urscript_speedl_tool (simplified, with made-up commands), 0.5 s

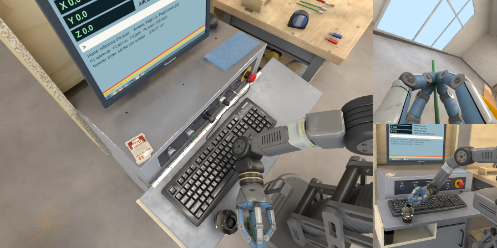R 155 550 8, -4 -1 -100, -99 10 4, 1, tips 0 -7 123, 7 0 123, 0 8 123, -8 0 122. Camera 1498, -1 86 50, 100 1 0

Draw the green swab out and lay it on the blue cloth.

speedl(in_tool([0.113, -0.010, -0.090, -0.28, -0.14, 0.37]), a=5)
rq_move(255)
set_thumb([0.000, -0.003, 0.003])
set_index([0.003, 0.000, 0.003])
set_middle([0.000, 0.006, 0.003])
set_ring([-0.005, 0.000, 0.004])
